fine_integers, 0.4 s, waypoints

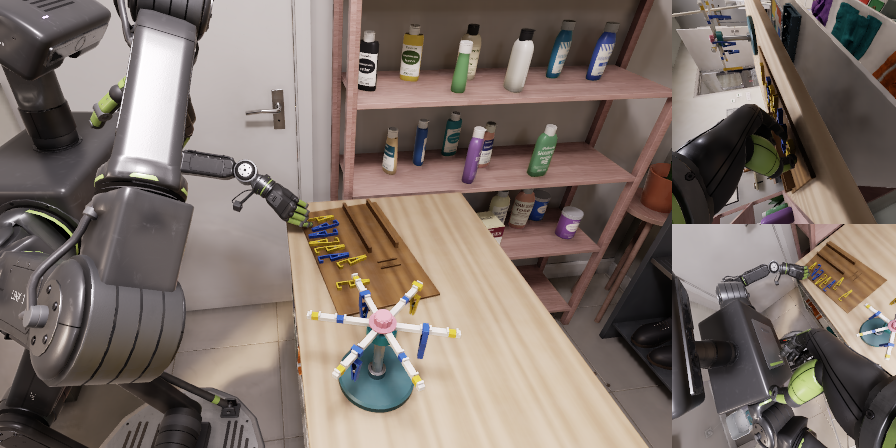R 173 -91 526, -82 1 -57, 42 68 -60, 49, tips 15 15 124, 21 79 125, 4 79 125, -12 80 122, -27 82 110. L 387 410 23, 75 26 -60, -33 94 0, 14, tips 15 -26 124, 15 -67 125, 7 -43 74, -10 -40 66, -22 -39 60. Base. Camera 437 -623 759, 3 81 -59, 100 -2 2
17253,-9088,52648,-8925,-20213,4581,4925,1457,1501,12405,2100,7941,12518,406,7911,12469,-1245,7958,12174,-2750,8189,10953,38698,40989,2278,-3680,21912,1856,1411,1525,-2611,12420,1487,-6738,12523,668,-4306,7399,-1006,-4037,6581,-2176,-3880,5965,0,0,0

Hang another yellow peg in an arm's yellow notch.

17280,-9095,52646,-8917,-20216,4566,4956,1462,1474,12408,2097,7965,12505,403,7921,12483,-1247,7943,12172,-2733,8181,10967,38616,40968,1974,-3681,21914,1856,1405,1489,-2629,12421,1469,-6714,12520,663,-4322,7368,-1013,-4095,6552,-2152,-3883,5972,2,4,-2
